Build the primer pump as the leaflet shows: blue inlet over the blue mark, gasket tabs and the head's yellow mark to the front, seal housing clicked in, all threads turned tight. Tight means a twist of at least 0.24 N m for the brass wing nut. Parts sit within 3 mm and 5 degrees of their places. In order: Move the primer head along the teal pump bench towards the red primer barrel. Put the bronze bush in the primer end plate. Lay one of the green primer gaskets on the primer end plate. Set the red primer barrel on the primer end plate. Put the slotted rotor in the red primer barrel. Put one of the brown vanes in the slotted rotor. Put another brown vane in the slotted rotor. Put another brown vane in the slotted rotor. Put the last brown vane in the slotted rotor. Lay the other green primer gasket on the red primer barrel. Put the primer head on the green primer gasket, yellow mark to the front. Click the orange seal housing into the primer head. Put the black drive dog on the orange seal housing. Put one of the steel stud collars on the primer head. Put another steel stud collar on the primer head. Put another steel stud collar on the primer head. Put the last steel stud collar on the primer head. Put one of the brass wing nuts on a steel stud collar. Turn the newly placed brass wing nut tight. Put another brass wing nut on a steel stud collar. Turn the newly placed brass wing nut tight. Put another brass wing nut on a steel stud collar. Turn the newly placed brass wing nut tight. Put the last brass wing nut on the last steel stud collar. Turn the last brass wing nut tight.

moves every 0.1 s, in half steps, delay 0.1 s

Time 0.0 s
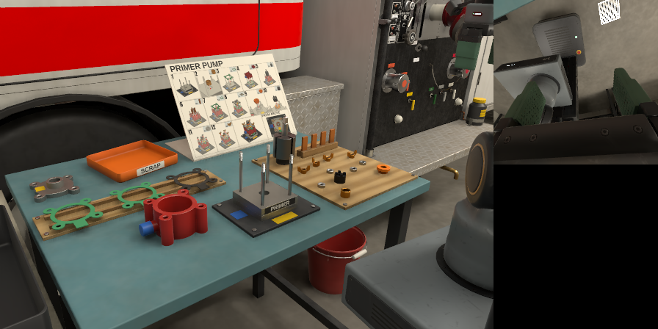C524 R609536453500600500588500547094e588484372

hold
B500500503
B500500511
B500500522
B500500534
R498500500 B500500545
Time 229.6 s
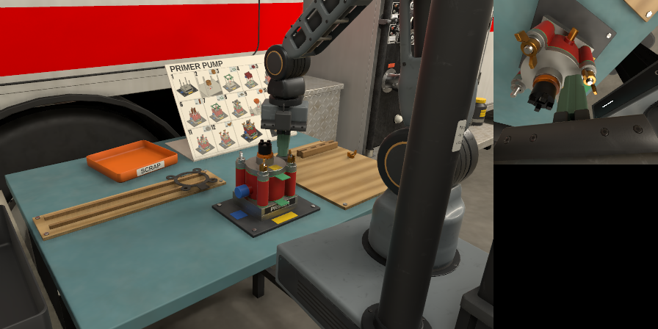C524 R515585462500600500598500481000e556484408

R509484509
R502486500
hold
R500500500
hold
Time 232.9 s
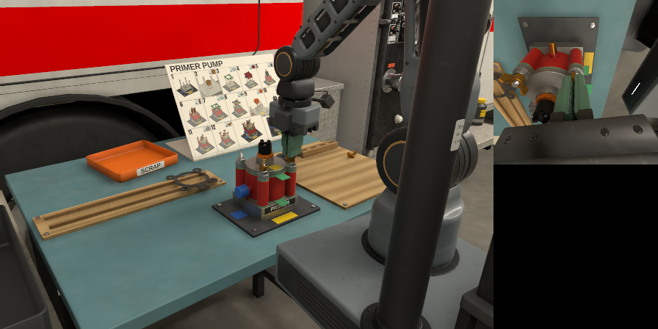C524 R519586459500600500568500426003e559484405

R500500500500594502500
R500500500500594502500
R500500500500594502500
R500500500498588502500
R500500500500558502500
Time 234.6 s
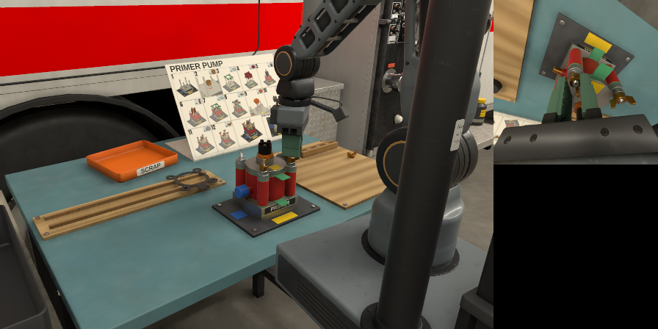C524 R519585459500600500472500404016e559484405

R531492542500486500500
R550506570500480500500
R559522584500476500500
R563532589500472500500
R565536591500472500500
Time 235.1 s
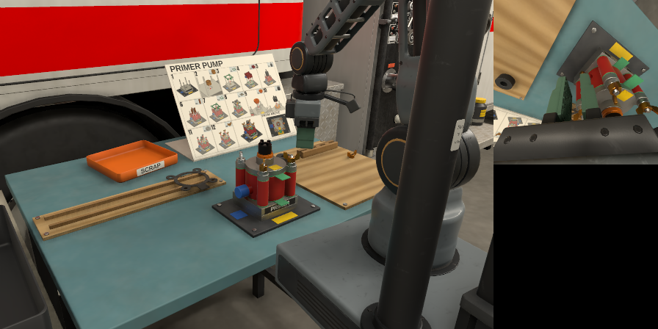C524 R530586474500600500487500401016e558484410

R565536593500472498500
R563536591502472498500
R563536591502470500500
R565536591502472500500
R565536591502472500500
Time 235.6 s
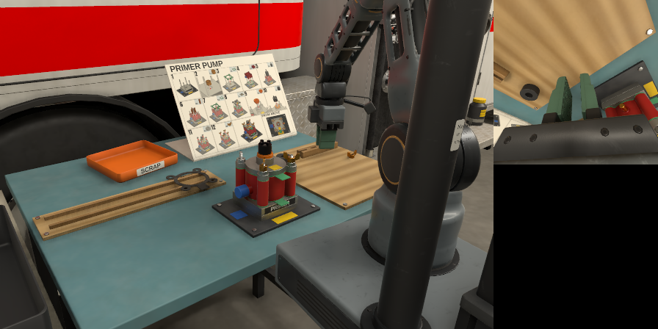C524 R547595497499600499513500401016e557491431

R565536591502472498500
R565536591502472498500
R565536591502472500500
R563534589500472500500
R563534587500472498500
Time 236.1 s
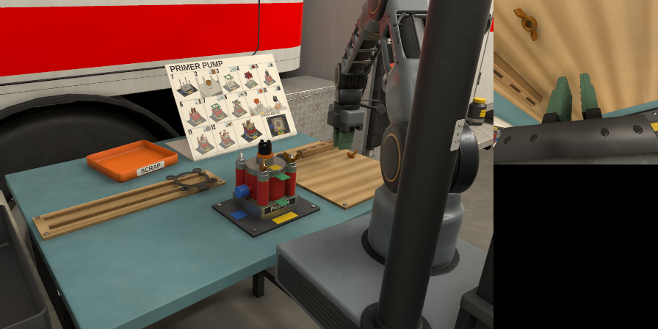C524 R564604521499600500537500407016e563503451

R554532578502476498500
R541524559502482500500
R525514534502488500500
R509506515
hold
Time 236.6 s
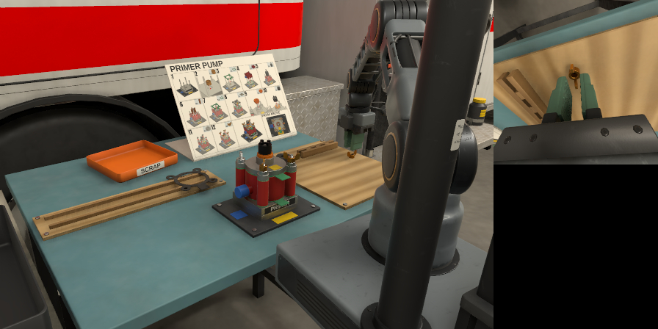C524 R574611536500600500552500415016e569518463

hold
R500500500
R500508500
R500522500
R500528500
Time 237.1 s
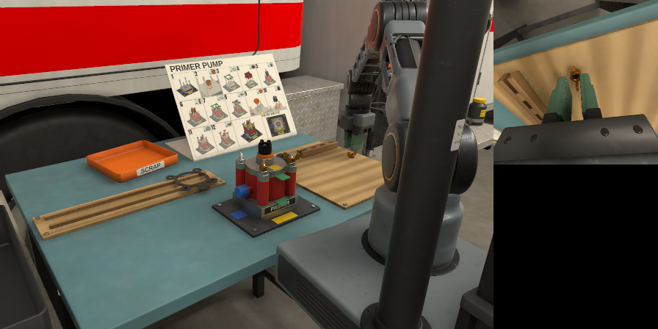C524 R574612536500600500552500415016e569518463

hold
hold
hold
R500500500500500500484
hold
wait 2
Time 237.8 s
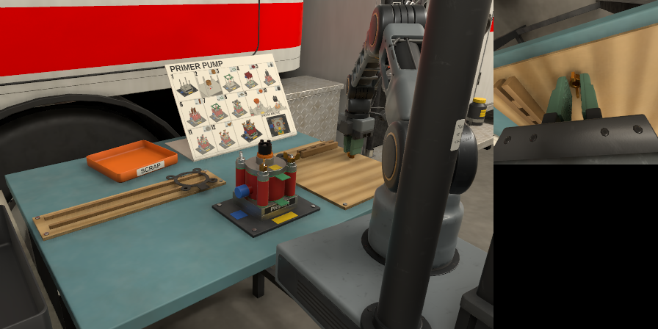C524 R574615536500600500552500415016e569520464

hold
hold
R500498500
R500494500
R491482493500492500500
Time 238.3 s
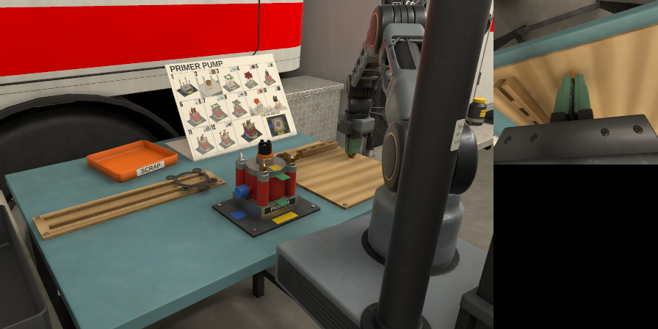C524 R574614536500600500552500415003e569520464

R474466478500478500500
R453456460500462500500
R433454443500446500500
R425456434498436500500
R420458430498430500500
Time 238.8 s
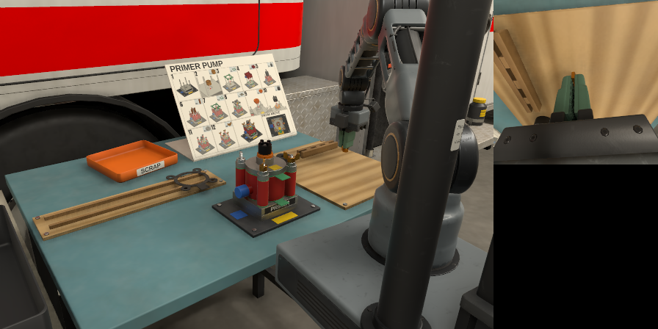C524 R566606529500600501572500431003e564510457

R420458428500430500500
R418458428500430500500
R418458428498430500500
R418460430498430500500
R418458430500430500500
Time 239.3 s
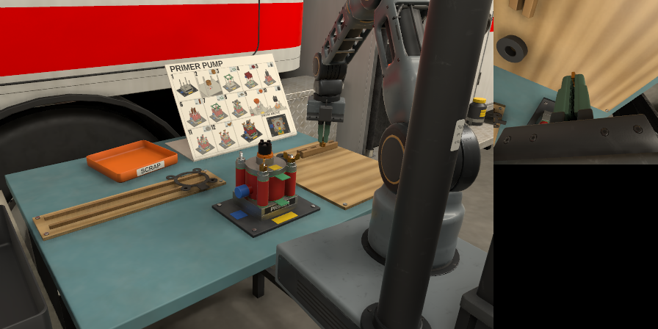C524 R545595510500600500599500487003e556497441

R418458428500430500500
R420458430498432500500
R420458430498432500500
R418458428498430500500
R418462428500430500500
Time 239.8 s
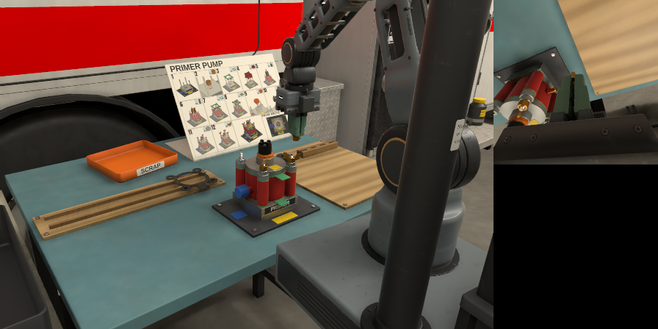C524 R524584492500600500588500548003e552489426

R416464428500428500500
R416466428498428500500
R416476428498430500500
R418490430498432502500
R431508441498442502500
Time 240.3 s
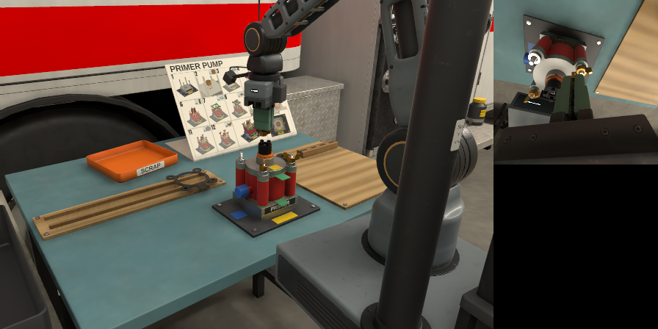C524 R502575473501600500541499591003e550486415

R453522460500460500500
R474524480500478500500
hold
hold
hold
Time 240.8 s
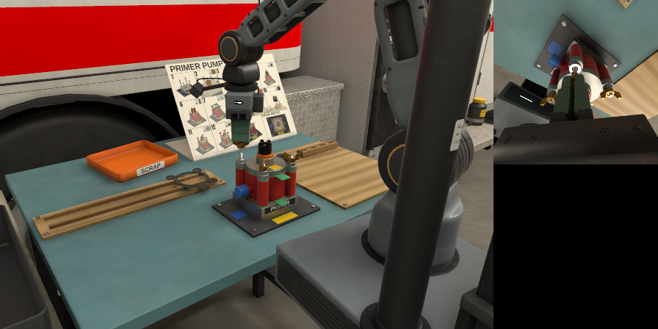C524 R491579463500600500510500599003e546487414

R500500500
hold
R500508500
R500516500
R500518500
R500516500
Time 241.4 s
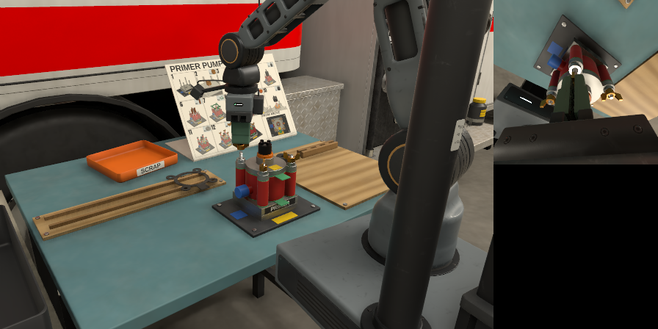C524 R492581463500600500510500599003e545487415

R500518500
R500520500500508500500
R500512500500544500500
R500504502500582500500
R498504502500604500500
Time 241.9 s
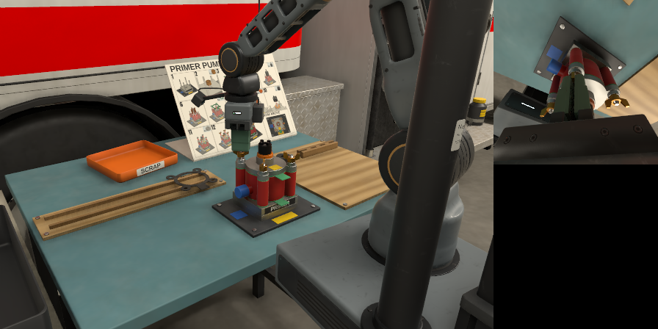C524 R492584463500600500523500597003e544488416

R498504502500610500500
R500504502500610502500
R500504502500608502500
R500504502498610500500
R500504502500602500500
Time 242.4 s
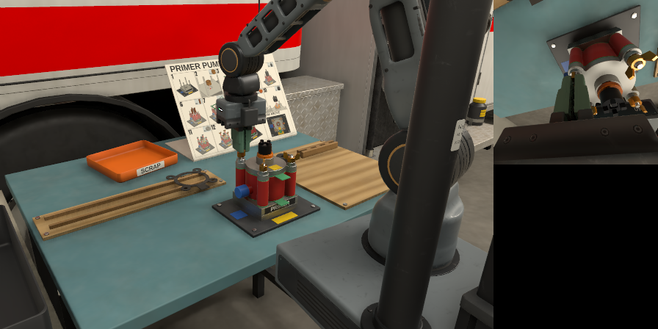C524 R492584463500600500593500538003e544488416

R500504502500566500500
R500504502500526500500
hold
hold
R500504502500500500510
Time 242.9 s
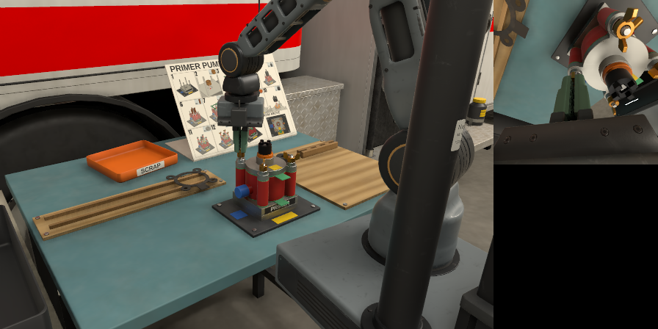C524 R492584463500600500599500490003e544488416

hold
hold
hold
hold
R500490500
R500484500
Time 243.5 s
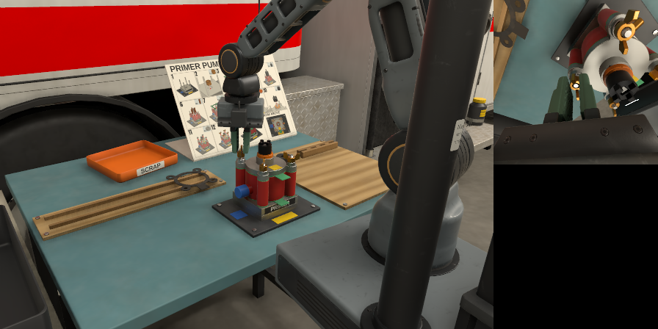C524 R492585464500600500599500490013e544488416

R500488500
R500496500
hold
hold
R500500500500500500487
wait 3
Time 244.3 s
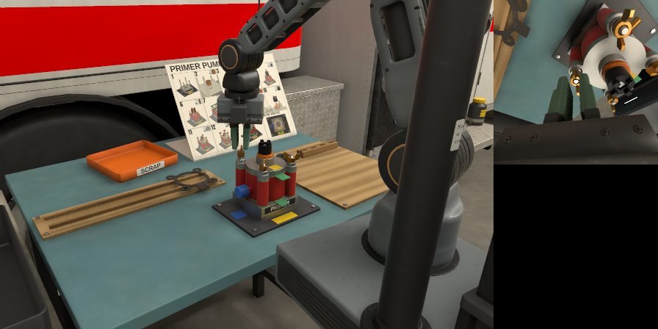C524 R491583464500600500599500490013e544488415

hold
hold
R504500502
R521500506
R535502511
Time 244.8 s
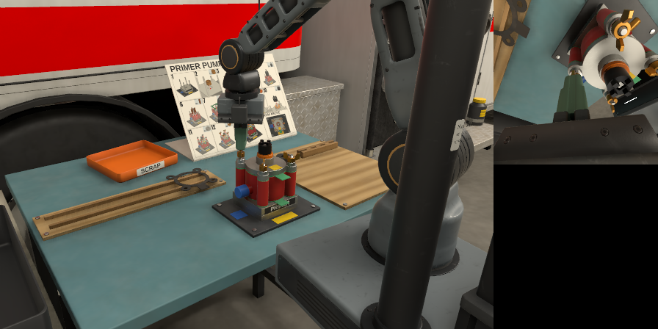C524 R492583464500600500599500490000e545488415

R528510504
R511516493
R498514478500500500500
R494504470
R485500463
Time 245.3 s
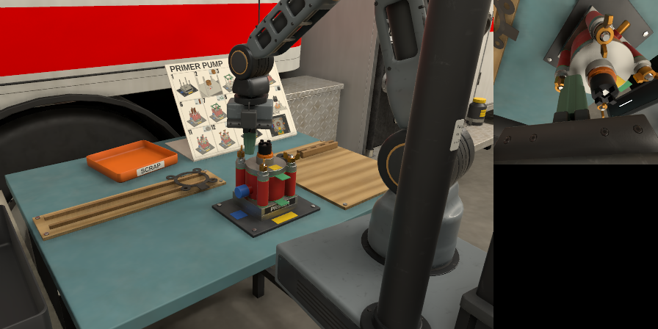C524 R496586462500600500599500490000e547487415

R473500462
R462500477
R458500499
R462500527
R476500548
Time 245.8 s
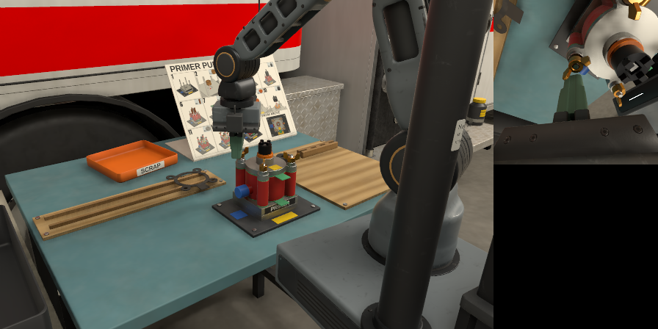C524 R488585457500600500599500490000e544487413

R495500563
R509500567
R530502548
R542498525
R542498497
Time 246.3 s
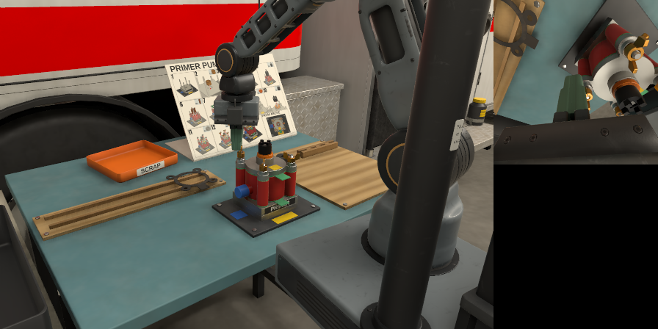C524 R490586470500600500599500489000e541490420

R538500473
R524500450
R505500437
R489500437
R470498452
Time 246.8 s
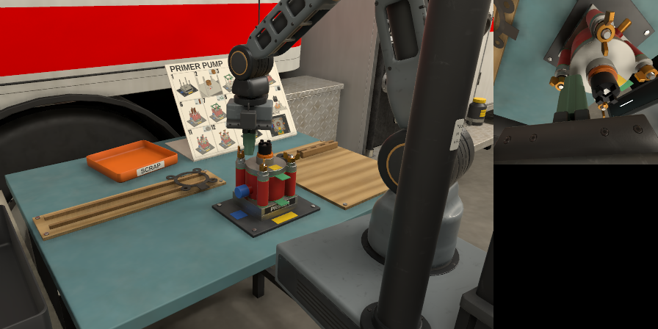C524 R496586460500600500599500489000e547487414

R460500479
R456502501
R462500529
R476500552
R499500562
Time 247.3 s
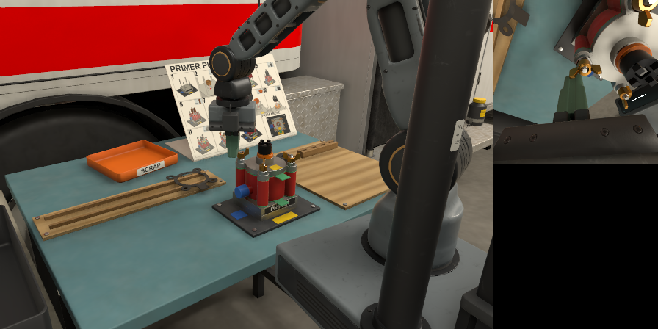C524 R487585460501600500599499490000e542488415

R511500567
R532502546
R542498521
R542498495
R538500471
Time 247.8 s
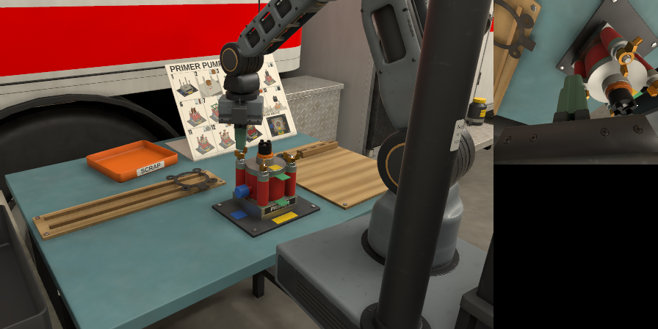C524 R493585470500600500599500489000e542490420

R520500448
R503500436
R485500435
R468498452
R459500483
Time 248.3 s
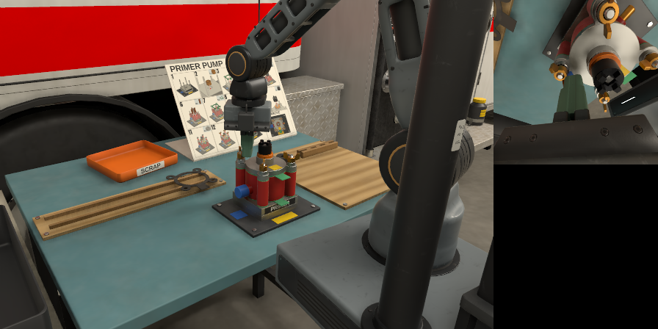C524 R494585457500600501599500490000e547487413

R456502507
R465500535
R480500554
R501500564
R511500567
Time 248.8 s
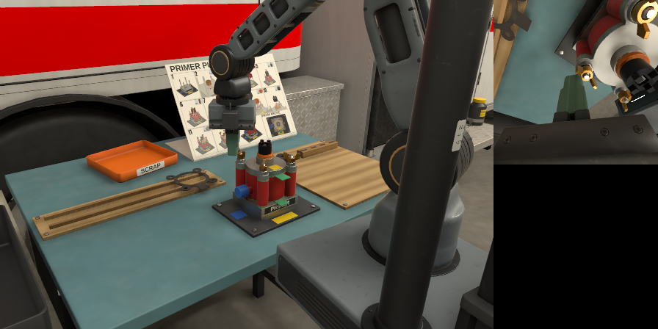C524 R487585463500600500599500489000e541489417

R532502544
R543498517
R543498491
R536500467
R518498444
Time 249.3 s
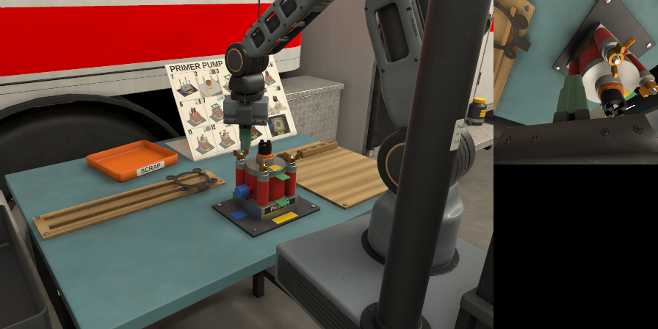C524 R495585469500600500599500490000e543489419

R499500436
R483502437
R467498458
R457500485
R457500509
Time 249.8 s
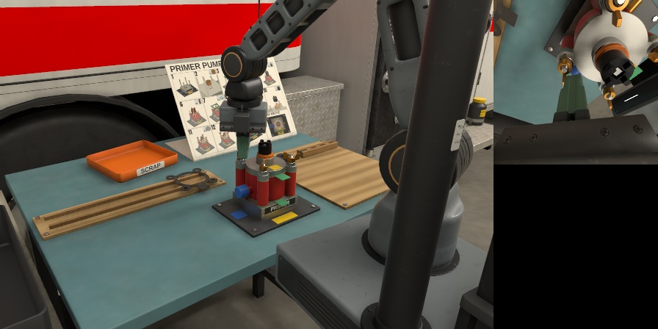C524 R492585456500600500599500489000e546487412

R467500537
R484500557
R505500562
R511498565
R517494537
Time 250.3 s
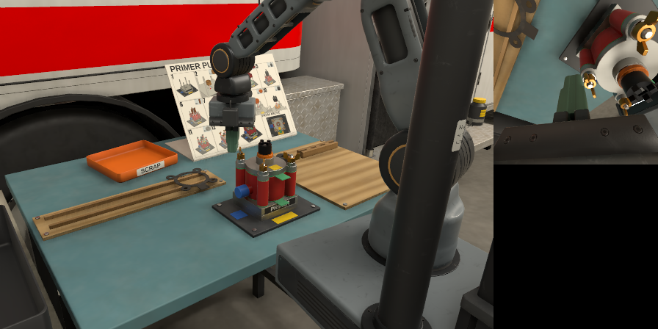C524 R487585467500600500599500489000e540490418

R509482511
hold
R500496500
hold
hold
R505500488500498500516
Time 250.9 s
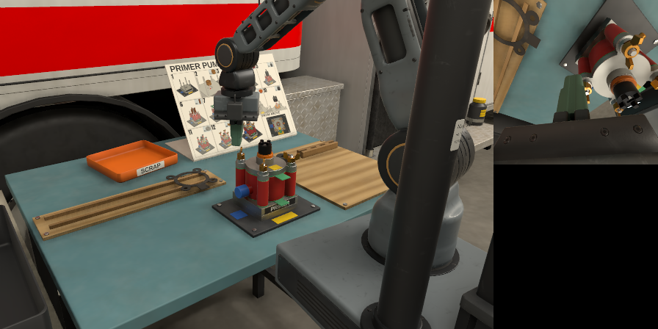C524 R489583470500600500599500490000e541490420

R510500475500496500500
R511500467500494500500
R510502469500494500500
R507504481
R501506492
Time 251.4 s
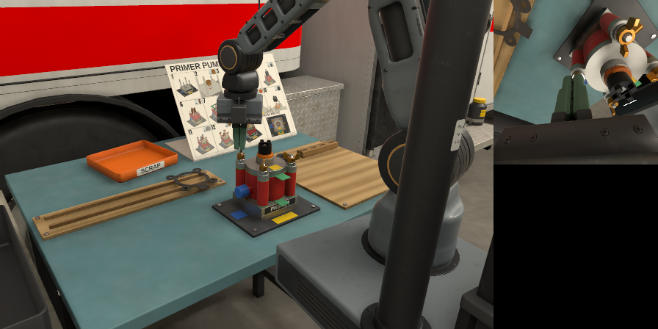C524 R491583464500600500600500493006e544488416

R500510500
R500512500
hold
hold
hold
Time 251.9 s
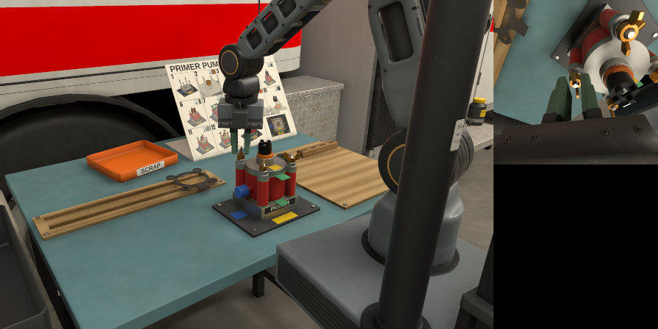C524 R492586463500600500600500494016e544488416

R500500502500500500496
hold
R500500500
hold
R500500500500500500496
R500500500500500500497
R500500500500500500497
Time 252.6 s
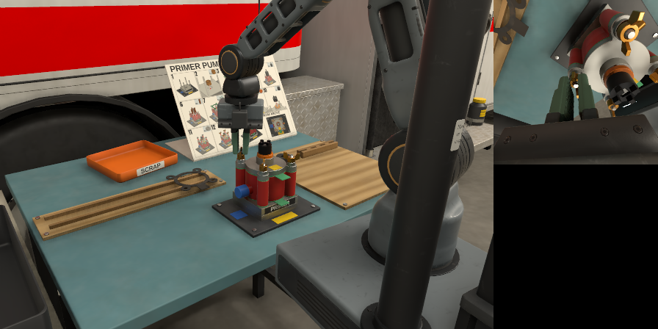C524 R491586463500600500600500494008e544488416

hold
R500500500500500500497
hold
hold
hold
R500500500500520500500
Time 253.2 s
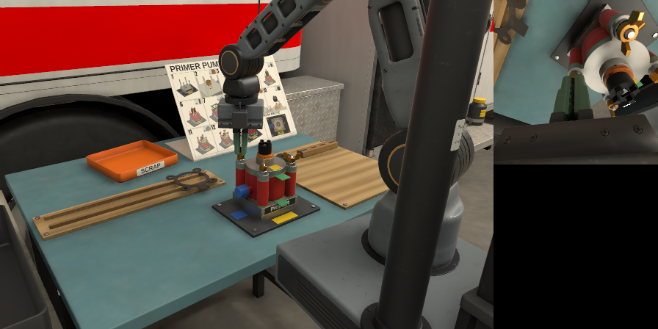C524 R492586463500600500600500494003e544488416

R500500500500556500506
R500500500500584500500
R500500500500592500500
R500500500500594500500
R500500500500594502500
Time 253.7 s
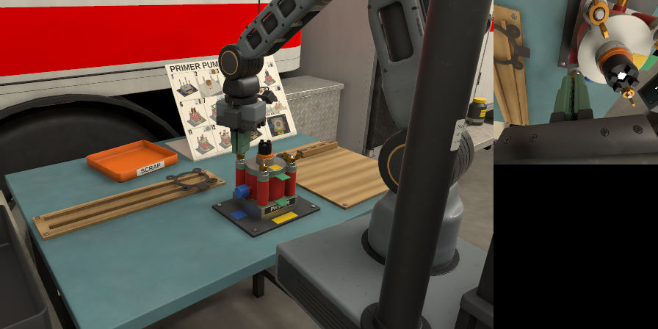C524 R492586463500600500584500445003e543488416

R500500500500594502500
R500500500498592500500
R500500500498594500500
R500500500500594502500
R500498500500574502500
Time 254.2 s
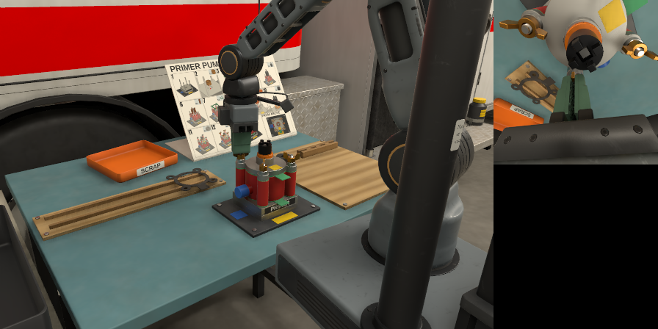C524 R492586463500600500515500401004e543488416

R500498500500538502500
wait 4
R500498500500504500500
hold
hold
R500498500500504500526
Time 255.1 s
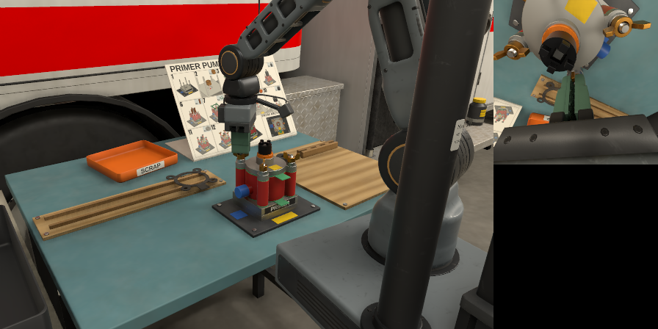C524 R492586463500600500482500402004e543488416

hold
hold
hold
hold
hold
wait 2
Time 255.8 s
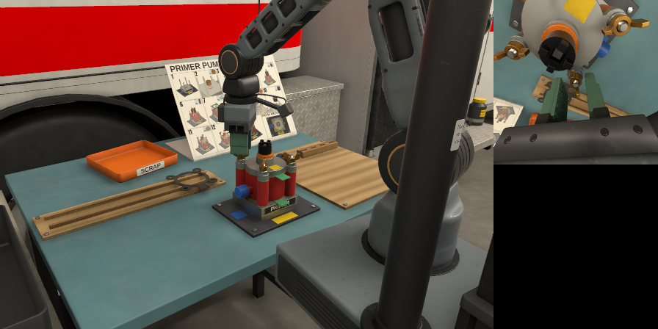C524 R491585463500600500481500402030e544488416

R500496500
R500478500
R500454500
R502426500
R502412500
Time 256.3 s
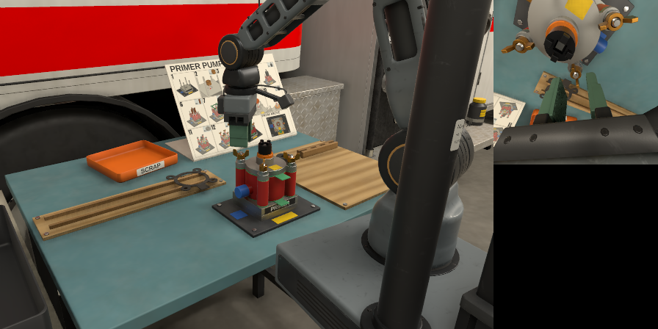C524 R491579463500600500481500402030e545487415

R500422500
R500442500
R500470500498500500500
hold
hold
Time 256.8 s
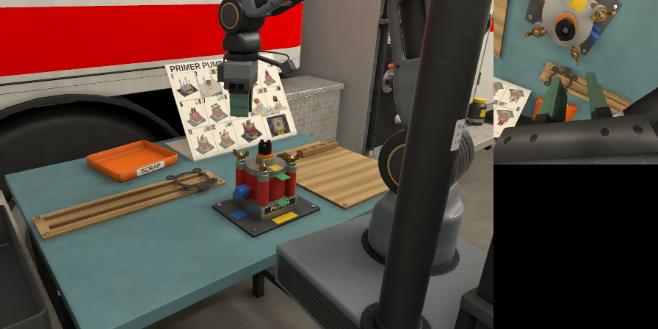C524 R492564463500600500481500402030e551485410

hold
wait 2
R500502500
hold
R500502502
hold
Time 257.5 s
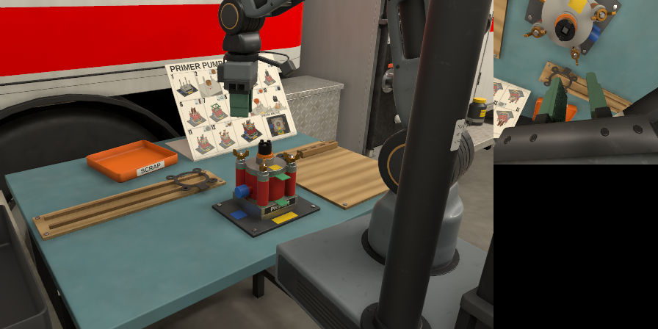C524 R492564463500600500481500402030e551485410

hold
hold
hold
hold
hold
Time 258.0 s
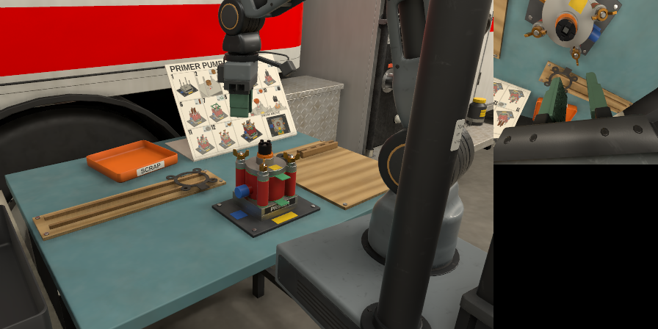C524 R492564463500600500481500402030e551485410

hold
hold
hold
hold
hold
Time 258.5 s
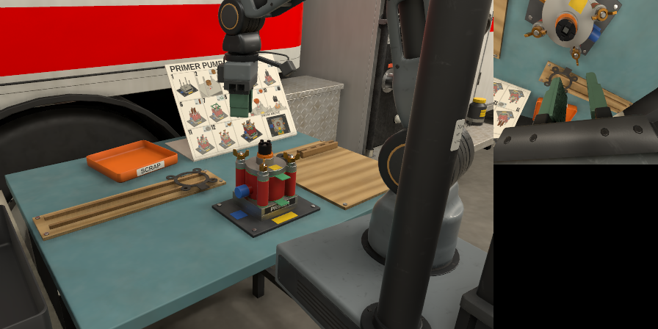C524 R492564463500600500481500402030e551485410

done
